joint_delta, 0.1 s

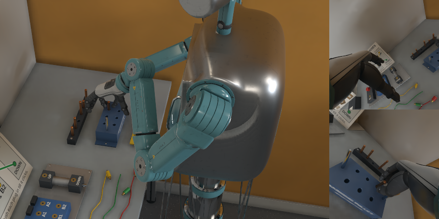R joints 5 39 -33 82 8 -31 43, 422 -328 85, 8 0 -100, 100 -1 8, 17, tips 15 31 125, 24 63 126, 7 63 126. L joints 24 -4 -56 119 -14 -114 49, 346 -23 351, 0 0 -100, -100 0 0, 96, tips 15 12 123, 21 -106 124, 4 -106 125. Torso joints 542. Base. Camera 13 1217 1565, 9 -72 -69, -99 -16 4

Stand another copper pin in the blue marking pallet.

R497519504538513474501501t500499500i500500500m500500500
